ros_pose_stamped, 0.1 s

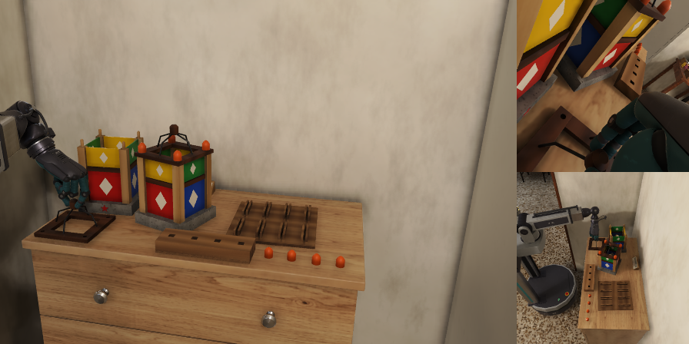R 582 -107 1023, 0 0 -100, -24 -97 0, 16, tips 16 32 122, 24 62 122, 7 62 123, -8 29 71, -17 30 63. Base. Camera -540 -489 1492, 94 -6 -33, -5 -100 3
pose: {position: {x: 0.5821, y: -0.1068, z: 1.0229}, orientation: {x: -0.992, y: 0.123, z: 0.002, w: 0.001}}
gripper: {position: 0.0160}
thumb: {thumb_x: 0.0155, thumb_y: 0.0315, thumb_z: 0.1220}
index: {index_x: 0.0237, index_y: 0.0625, index_z: 0.1224}
middle: {middle_x: 0.0068, middle_y: 0.0625, middle_z: 0.1230}
ring: {ring_x: -0.0083, ring_y: 0.0293, ring_z: 0.0714}
little: {little_x: -0.0168, little_y: 0.0302, little_z: 0.0625}
base: {forward: 0.0000, left: 0.0000, turn_left: 0.000}

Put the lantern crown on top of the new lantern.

pose: {position: {x: 0.5821, y: -0.1062, z: 1.0490}, orientation: {x: -0.992, y: 0.123, z: 0.002, w: 0.001}}
gripper: {position: 0.0015}
thumb: {thumb_x: 0.0155, thumb_y: 0.0375, thumb_z: 0.1200}
index: {index_x: 0.0233, index_y: 0.0602, index_z: 0.1218}
middle: {middle_x: 0.0065, middle_y: 0.0576, middle_z: 0.1211}
ring: {ring_x: -0.0083, ring_y: 0.0283, ring_z: 0.0673}
little: {little_x: -0.0159, little_y: 0.0309, little_z: 0.0606}
